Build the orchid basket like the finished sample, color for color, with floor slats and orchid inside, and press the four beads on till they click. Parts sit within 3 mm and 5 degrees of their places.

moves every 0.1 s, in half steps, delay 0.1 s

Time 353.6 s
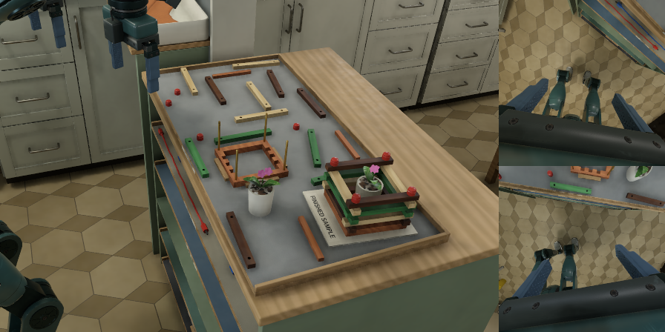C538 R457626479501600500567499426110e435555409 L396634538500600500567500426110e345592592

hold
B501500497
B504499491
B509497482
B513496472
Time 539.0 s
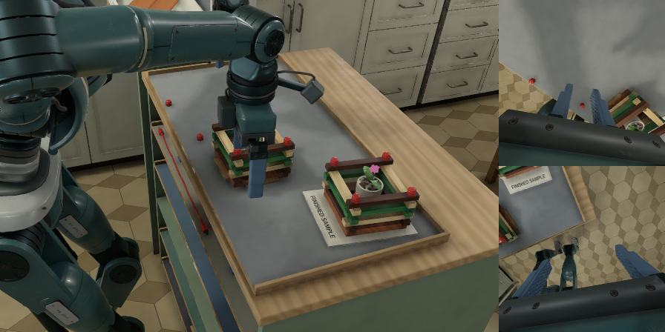C538 R510626410500600499519499402110e455555362 L494661556500600500575500433032e431614601

L426554520500506500500
L425554522500506500500
L425554522499506502500
L423554522499506502500
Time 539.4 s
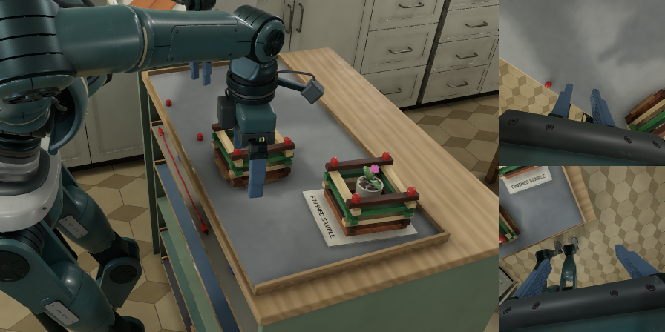C538 R510626410500600499519499402110e455555362 L480672560501600500572500431032e419614605

L426552520500506500500
L433546519500506500500
L449532515
L468520511500502500500
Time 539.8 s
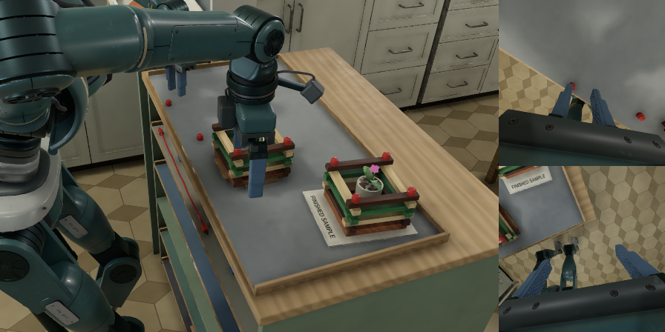C538 R510626410500600499519499402110e455555362 L463683564500600500569500427032e403610606

L483510504
hold
hold
hold
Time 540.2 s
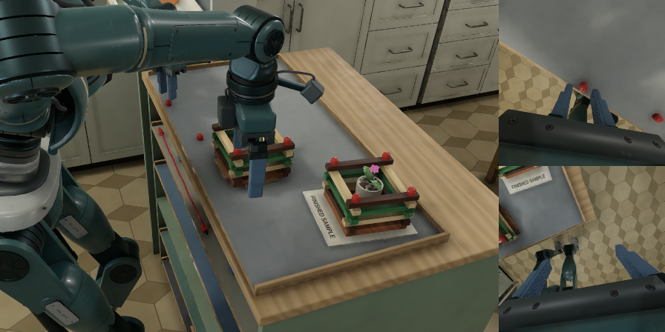C538 R510626410500600499519499402110e455555362 L459685565500600500568500427032e399608606

hold
hold
hold
L502498501
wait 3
L501512498500502500500
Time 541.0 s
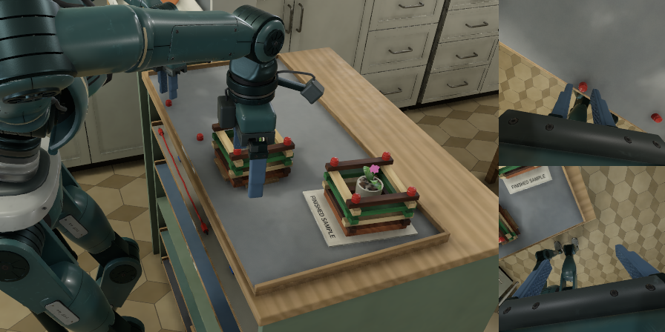C538 R510626410500600499519499402110e455555362 L459685566500600500568500427032e400608606

L500524494
L500530496
L500528500
L500520500
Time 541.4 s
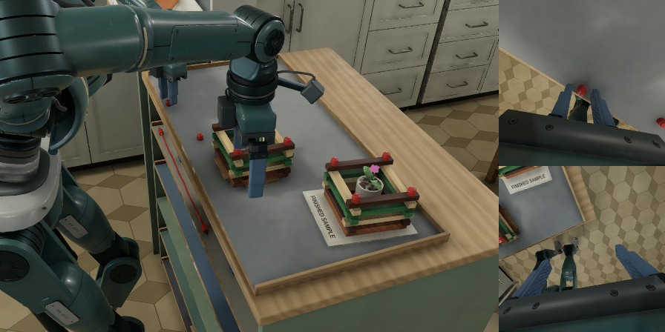C538 R510626410500600499519499402110e455555362 L459691565500600500567500426032e402610606

L500508500
L500502500
hold
L500500500500500500468
hold
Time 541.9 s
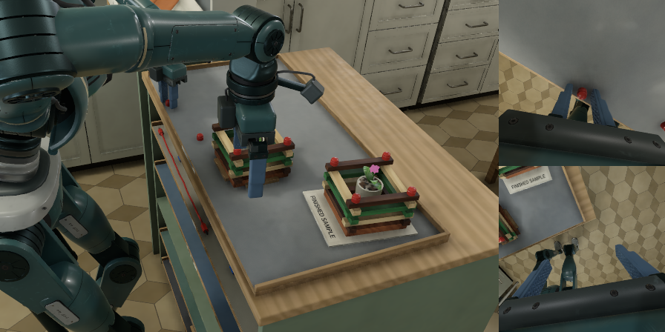C538 R510626410500600499519499402110e455555362 L459692565500600500567500426032e402610606

hold
hold
hold
hold
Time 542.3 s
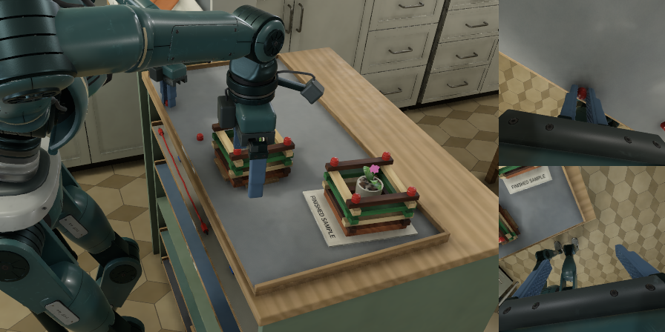C538 R510626410500600499519499402110e455555362 L459692565500600500567500426016e402610606

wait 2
L503492499
L507480494
L524462483
L543448472502502501500
L559440459
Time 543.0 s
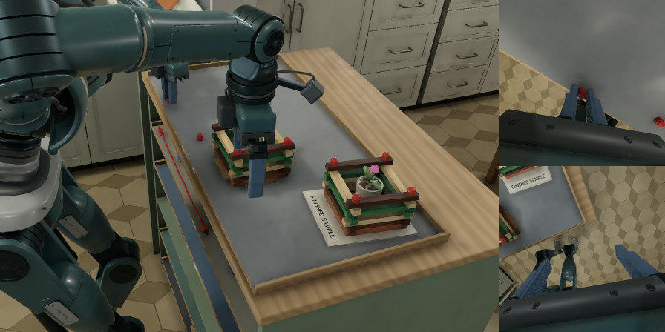C538 R509626410500600499519499402110e455555362 L463686562500600500567500426016e406612606

L569438450500502500500e585522490
L574438447
L574438447500502500500
L574440447500504500500
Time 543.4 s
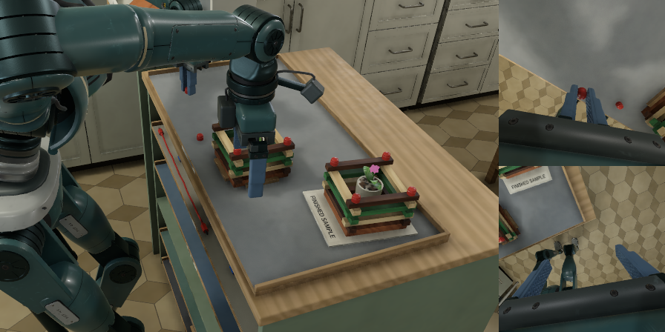C538 R510626410500600499519499402110e455555362 L478672552500600501566500425016e426616603

L573444449
L574458447498502499500
L574476447498502499500
L576490448500504500500
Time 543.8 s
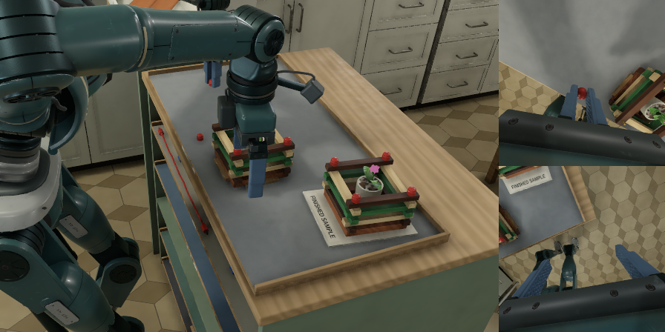C538 R510626410500600499519499402110e455555362 L494662540500600500564500423016e445617594

L575498450
L573502449501502498500
L573502449501502498500
L571500450
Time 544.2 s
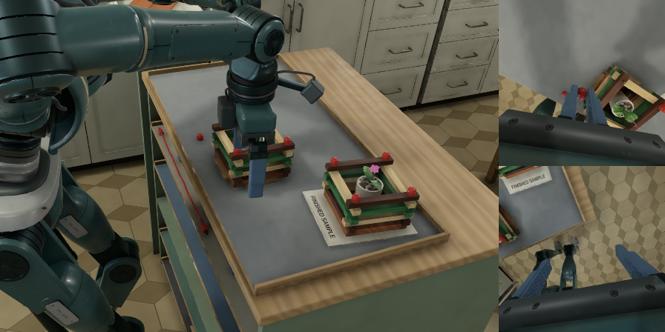C538 R510626410500600499519499402110e455555362 L510661529499600501563501422016e461618582

L568500453499502497500
L550500466
L531500480500502500500
L514500491500502500500
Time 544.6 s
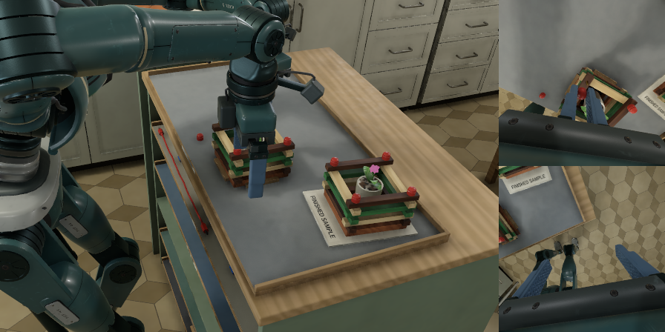C538 R510626410500600499519499402110e455555362 L521661521500600500562500421016e468617573

hold
hold
hold
hold
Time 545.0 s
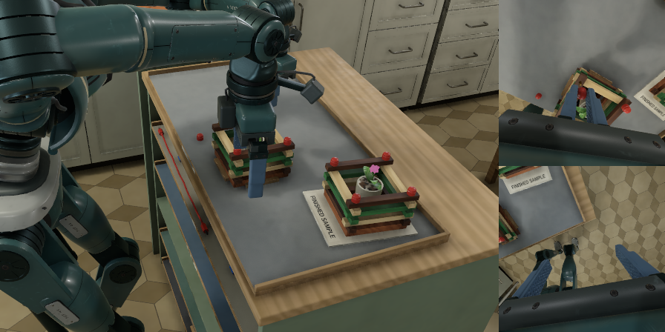C538 R510626410500600499519499402110e455555362 L523661519500600500561500421016e470617571

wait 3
L499512504
L498526506
L498530506
L499526502
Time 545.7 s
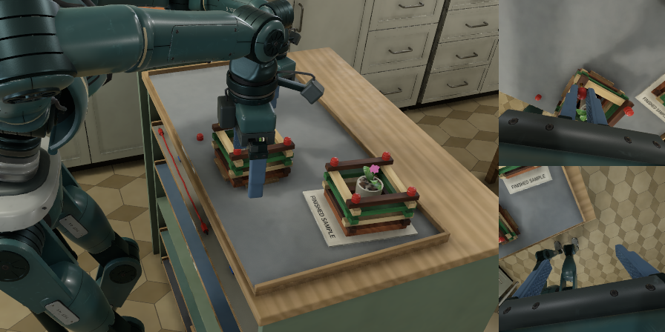C538 R510626410500600499519499402110e455555362 L523665520500600500561501421016e469619572

L500520500
L500512500
L502510501
L501512503
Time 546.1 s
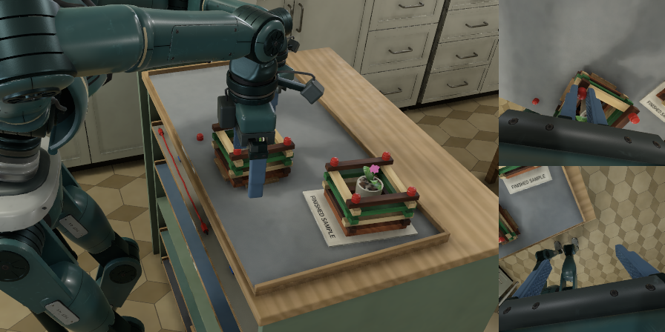C538 R510626410500600499519499402110e455555362 L523668520500600500561500421016e468620572

L499508502
hold
hold
L499504502500500500510
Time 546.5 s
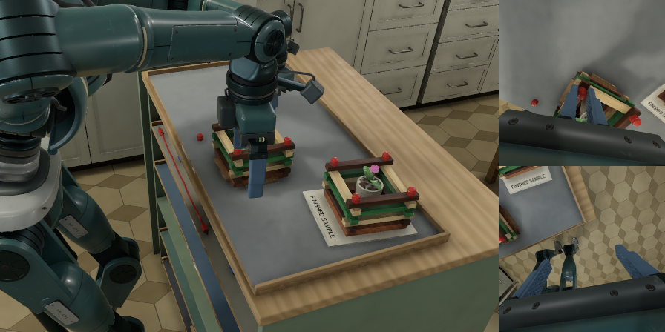C538 R510626410500600499519499402110e455555362 L523669520500600500561500421016e468621572

L499504502500500500508
hold
hold
L501492498
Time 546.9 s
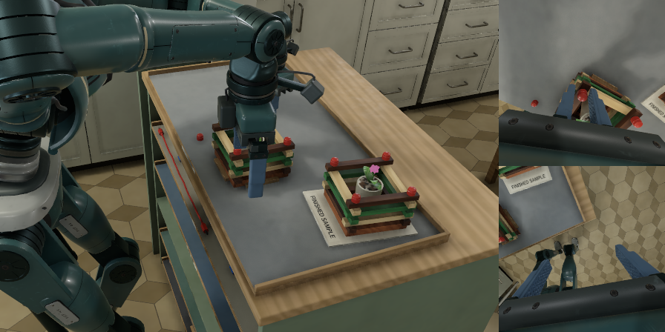C538 R510626410500600499519499402110e455555362 L523670520500600500561500421024e468621572

L501478498
L501474498
L500478500
L500488500
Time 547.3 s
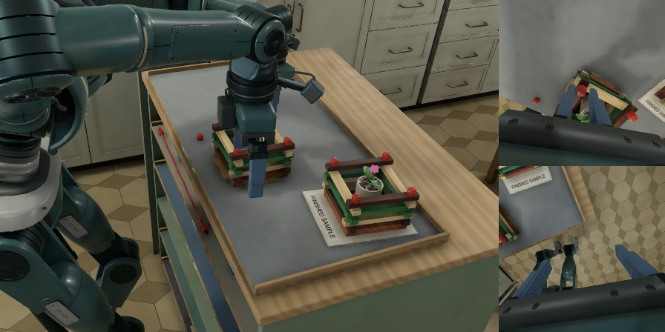C538 R510626410500600499519499402110e455555362 L523666520500600500561500421024e469619572

hold
hold
L500500500500500500476
hold
hold
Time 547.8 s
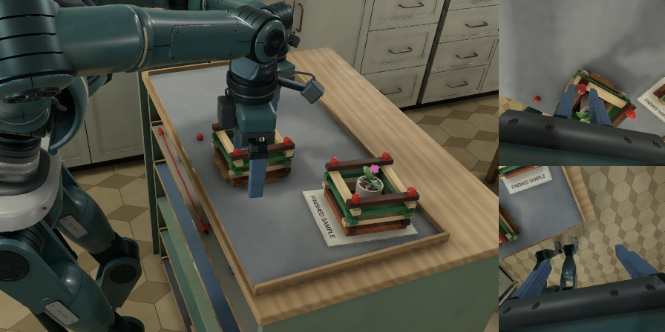C538 R510626410500600499519499402110e455555362 L523665520500600500561500421021e469619572

hold
hold
hold
hold
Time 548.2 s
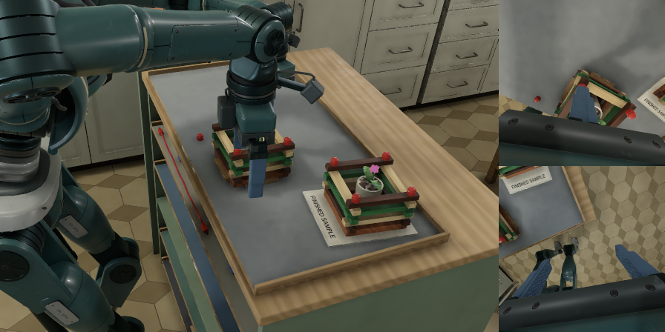C538 R510626410500600499519499402110e455555362 L523665520500600500561500421000e469619572

L500506500
L500512500
L500516500
L500520500
L499522502
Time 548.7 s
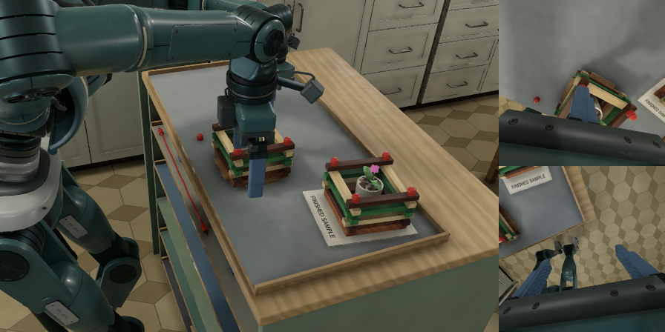C538 R509626410501600499519499402110e455555362 L523666520500600500561500421000e469619572

L497524501
hold
hold
L498516499
L498508499
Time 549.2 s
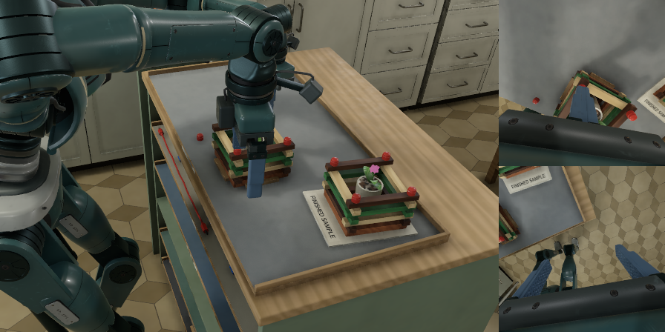C538 R509626410501600499519499402110e455555362 L523666520501600500561499421000e468619572

L498500499
L498496499500500500525
hold
L499496502
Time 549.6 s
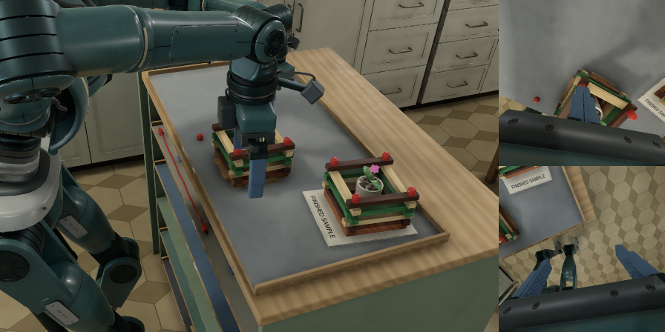C538 R510626410500600499519499402110e455555362 L523666520500600500561500421004e469619572

hold
hold
hold
L501502498
L500514500
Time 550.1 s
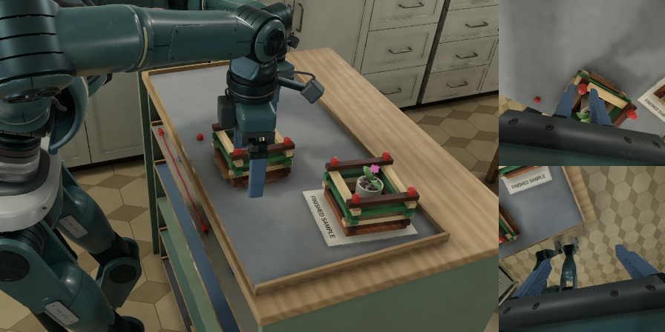C538 R510626410500600499519499402110e455555362 L523665520500600500561500421025e468619572

L500526500
L500522500
L500510500
L500504500
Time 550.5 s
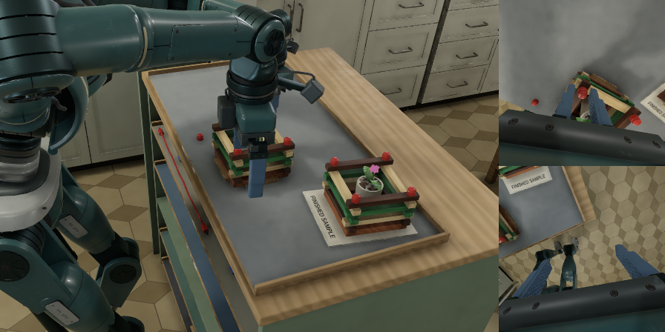C538 R510626410500600499519499402110e455555362 L523669520500600500561500421025e468620572

hold
hold
L500500500500500500475
hold
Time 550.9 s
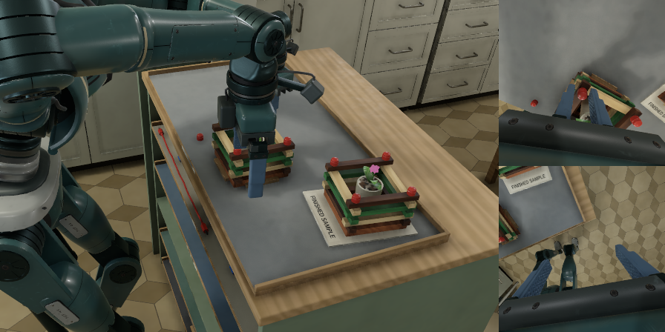C538 R510626410500600499519499402110e455555362 L523670520500600500561500421020e468621572

hold
hold
hold
L499498502
L499496502
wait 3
L499498502
hold
L499500502500500500510
L499500502500500500508
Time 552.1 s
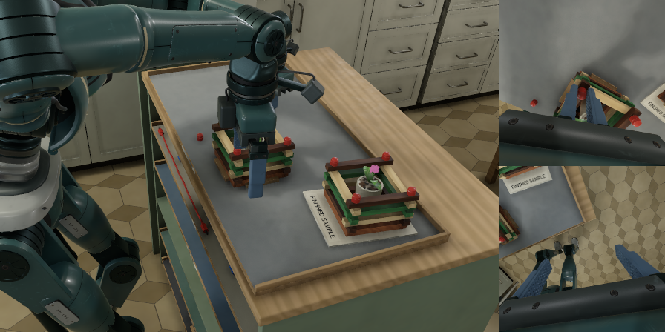C538 R510626410500600499519499402110e455555362 L523670520501600500561500421016e468621572

hold
hold
L500496500
L500484500
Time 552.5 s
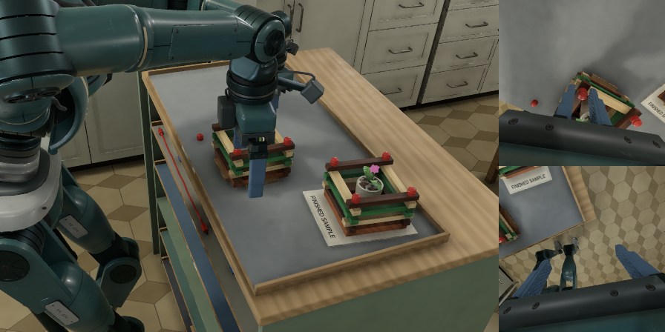C538 R510626410500600499519499402110e455555362 L523670520500600500561500421024e468621572

L496468500
L480460501500498500500
L460464504
L439482508500496500500
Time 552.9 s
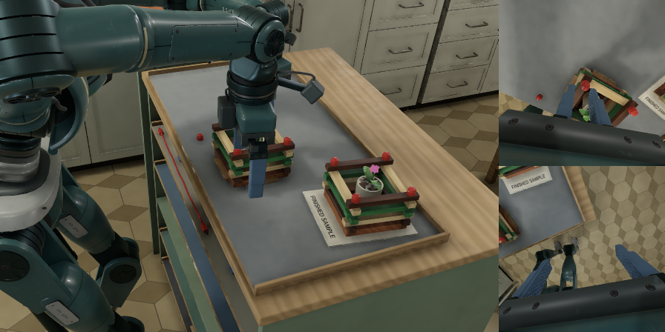C538 R510626410500600499519499402110e455555362 L518662521501600500562500421024e467618575

L423502511499496502508
L417528510499496502500
L417546510500494500500
L417562510502494501500
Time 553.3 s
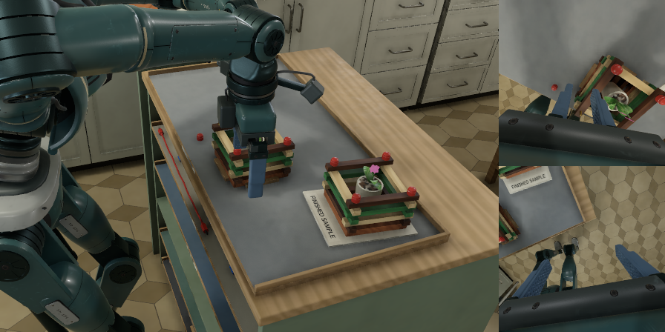C538 R510626410500600499519499402110e455555362 L503665523501600500564499423032e460620582

L418568511499496502500
L424570509499496502500
L437562508
L459550506
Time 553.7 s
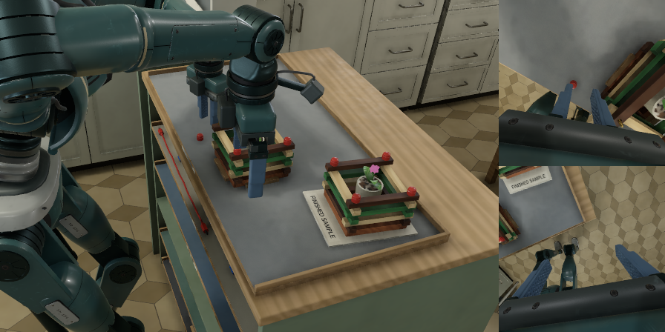C538 R510626410500600499519499402110e455555362 L485681525500600500567500426032e447627590

L484532502500498500500
L496516500
hold
hold
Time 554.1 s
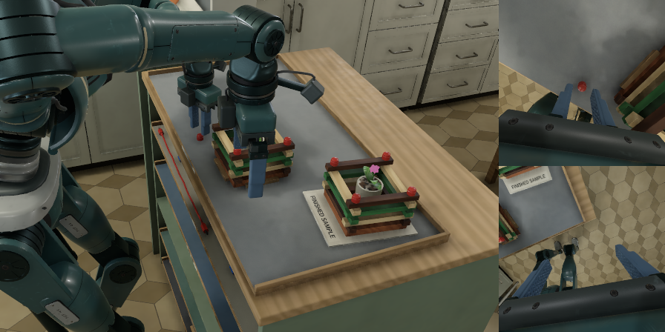C538 R510626410500600499519499402110e455555362 L483686525500600500568500426032e445629591

hold
L502522501
L502540501
L500534500
L501514498
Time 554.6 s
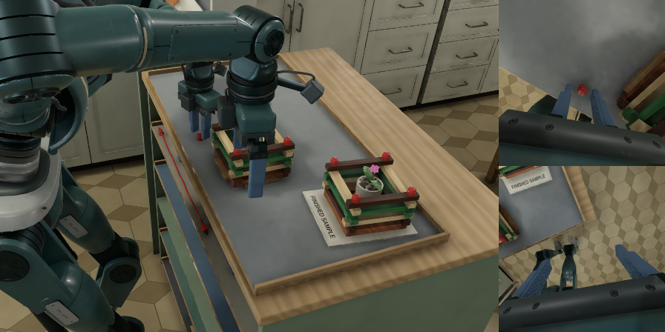C538 R510626410500600499519499402110e455555362 L483690526500600500568500426032e444631590

hold
hold
L500500500500500500468
hold
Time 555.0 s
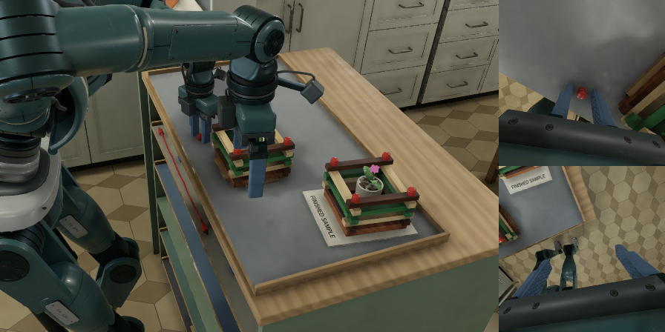C538 R510626410500600499519499402110e455555362 L483692525500600500568500426032e444632590

hold
hold
hold
hold
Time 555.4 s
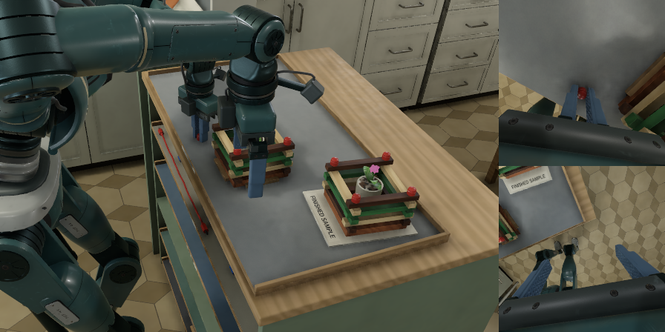C538 R510626410500600499519499402110e455555362 L483692525500600500568500426015e444632590

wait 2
L500486500
L500468500
L503442497
L508422490499502502500
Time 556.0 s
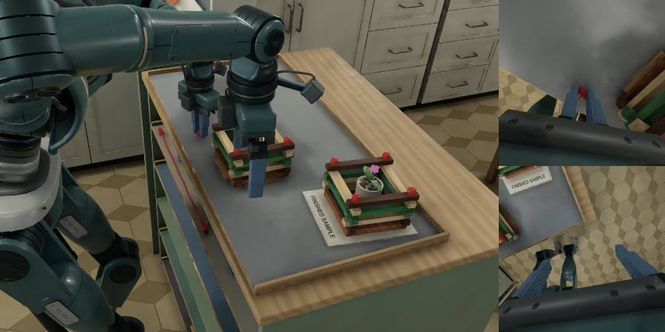C538 R510626410500600499519499402110e455555362 L483687525500600500568500426015e445630590

L522410472499504502500
L535410455500506500500
L543422444502508501500
L545438440500508500500
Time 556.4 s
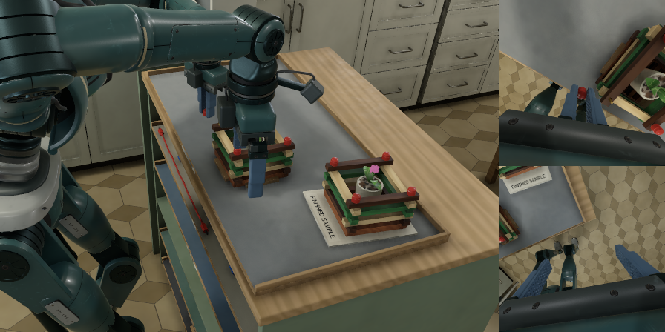C538 R510626410500600499519499402110e455555362 L490666517500600500564500423015e457623584

L537462450500506500500e553466458
L525486469500504500500e530466479
L511498487e512482492
Le503494499
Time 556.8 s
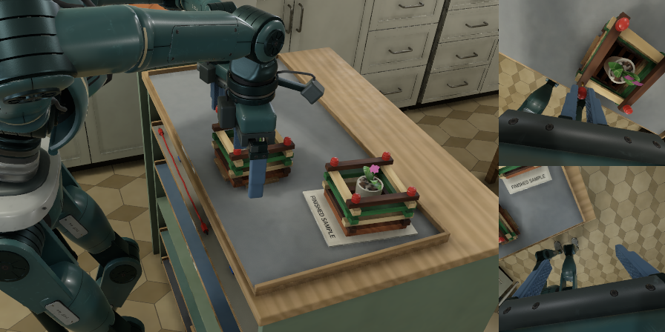C538 R510626410501600499519499402110e455555362 L495661509500600500562501421015e465617577

hold
hold
L501512503
L501524503
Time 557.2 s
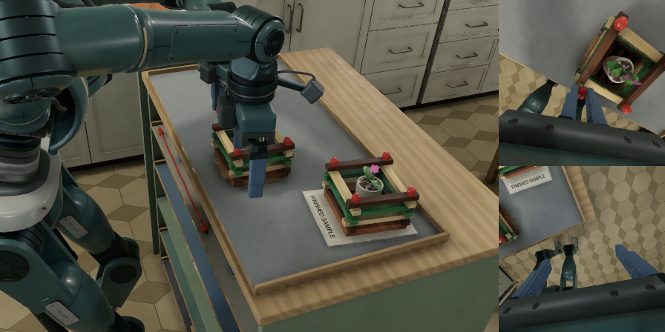C538 R510626410500600499519499402110e455555362 L495662509500600500562500421015e465617578

L501530503
L501526503
L500520500
L500512500
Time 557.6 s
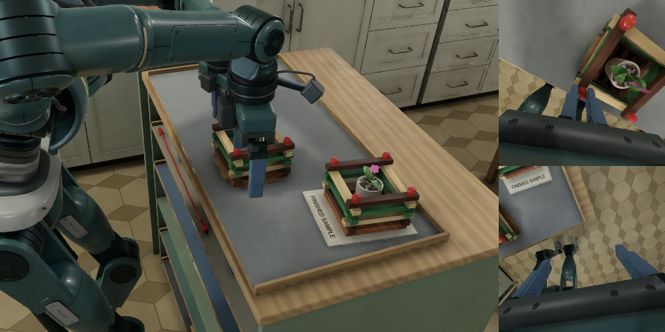C538 R510626410500600499519499402110e455555362 L496667510500600500562500421015e464619578

L500512500
L502514501
hold
hold
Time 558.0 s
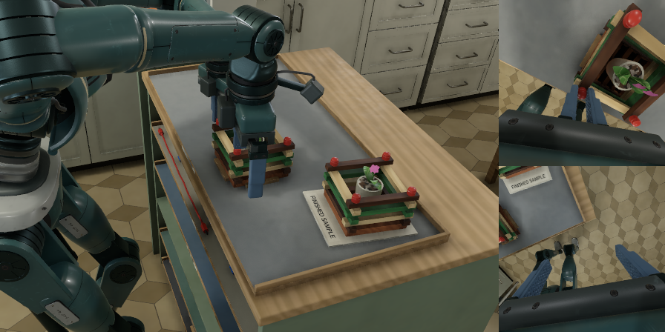C538 R509626410501600499519499402110e455555362 L495669510500600500562500421015e464621578

hold
L500500500
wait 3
L502500501500500500510
L502500501500500500509
hold
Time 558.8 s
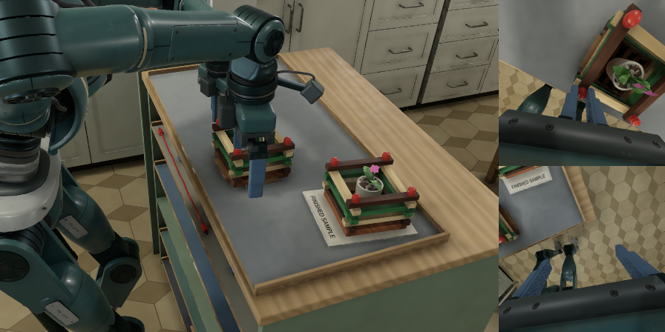C538 R510626410500600499519499402110e455555362 L496669510500600500562500421019e464621578

hold
hold
L500492500
L500480500
L500476500
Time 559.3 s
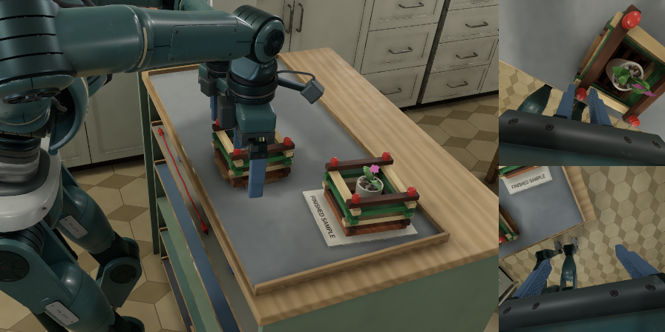C538 R510626410500600499519499402110e455555362 L496668510500600500562500421024e464620578

L500482500
L500490500
hold
hold
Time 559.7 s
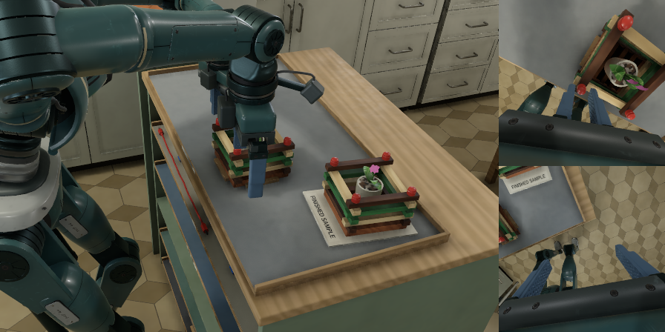C538 R510626410500600499519499402110e455555362 L496665510500600500562500421024e464619578

L500500500500500500476
hold
hold
hold
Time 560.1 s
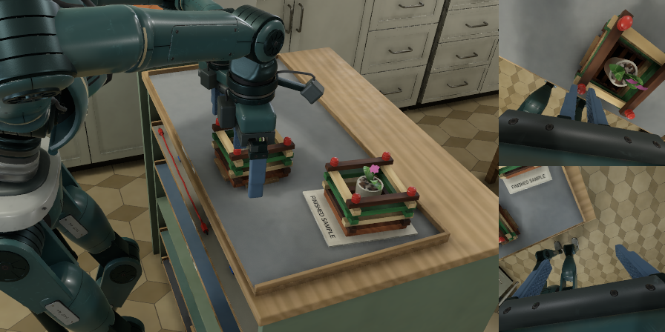C538 R510626410500600499519499402110e455555362 L496665510500600500562500421008e464618578

hold
hold
L500502500
L500506500
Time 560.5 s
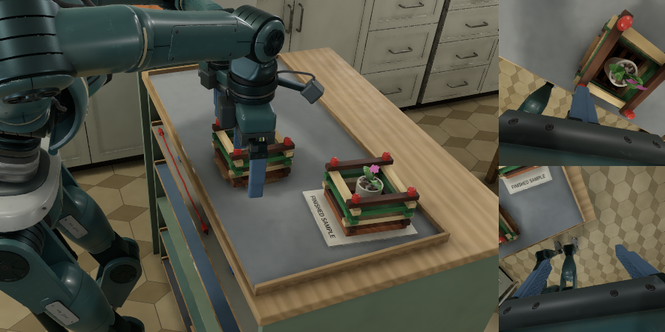C538 R510626410500600499519499402110e455555362 L496665510500600500562500421000e464619578

L500510500
L500516500
L500518500
L499522502
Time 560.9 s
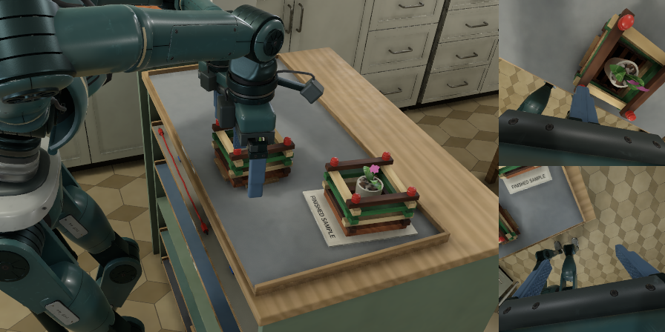C538 R509626410501600499519499402110e455555362 L496666510500600500562500421000e464619578

L499524502
hold
hold
L500514500
L500506500
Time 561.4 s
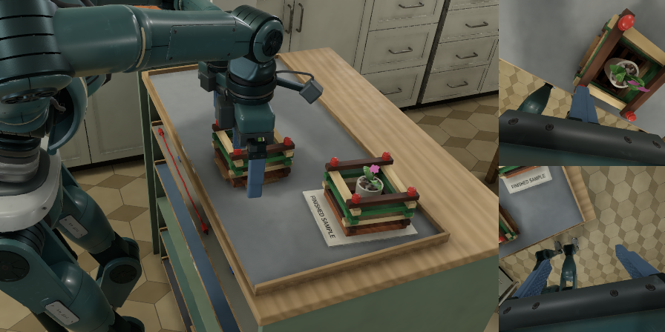C538 R509626410501600499519499402110e455555362 L496666510500600500562500421000e464619578

L498500499
L498496499500500500525
L500494500
hold
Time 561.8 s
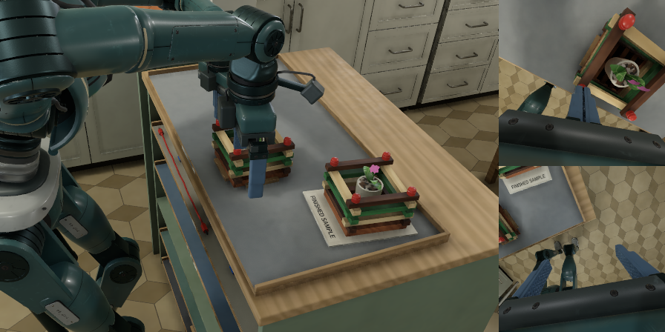C538 R510626410500600499519499402110e455555362 L496666510500600500562500421006e464619578

hold
hold
hold
L500504500
L500516500
